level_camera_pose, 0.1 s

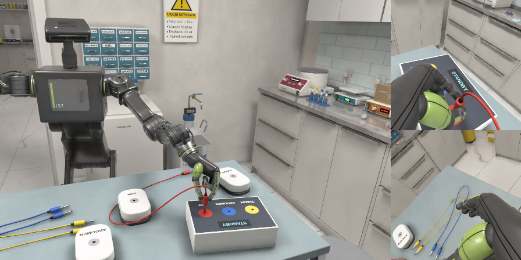R -645 242 910, 75 58 -32, -57 32 -76, 96, tips 15 -12 123, 21 106 124, 4 106 125, -13 107 122, -28 104 102. L 47 482 749, -6 69 -72, -100 -1 7, 4, tips 15 -34 124, 16 -60 126, 7 -45 65, -10 -43 57, -22 -41 52. Base. Camera 608, 1 35 94, 100 -3 0
R339561478575558468443532424096t500500500i500500500m500500500r500500500l500500500 L512621437494569428400499507004t500500500i500500500m500500500r500500500l500500500 B500500500

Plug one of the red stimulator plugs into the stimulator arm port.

L512622437495569427400499507000t501493498i501506498
